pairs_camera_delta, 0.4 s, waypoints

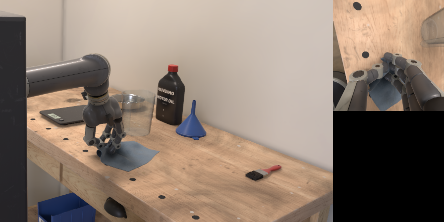R -187 101 1345, 4 77 64, 82 -39 41, 0, tips 0 -13 174, 30 -3 175, 0 9 181, -30 -2 175. Camera 1397, 9 -96 -28

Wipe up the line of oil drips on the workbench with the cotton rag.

position x=-6 y=-3 z=+8 rotation rx=+0.1 ry=-0.1 rz=+0.0 thumb thumb_x=+0 thumb_y=+7 thumb_z=-3 index index_x=+0 index_y=+0 index_z=+0 middle middle_x=+0 middle_y=-13 middle_z=-5 ring ring_x=+0 ring_y=+0 ring_z=+0
